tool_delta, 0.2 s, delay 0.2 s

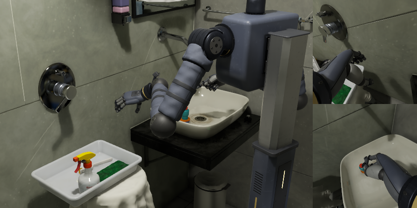R 243 669 1823, -69 66 -30, -24 18 95, 0, tips 33 78 94, 28 107 124, 5 40 64, -10 38 58, -22 37 55. L -133 684 1618, -25 89 38, 97 26 2, 70, tips 15 -5 125, 21 -89 126, 4 -90 125, -12 -91 122, -28 -92 108. Base. Camera 1622, 0 38 93, 100 0 0

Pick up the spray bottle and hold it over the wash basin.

R506454513514533542500t500500500i501504498m500500500r500500500l500500500 L382487478523506453496t499496500i500503500m500503500r500503500l500502501 B500500500
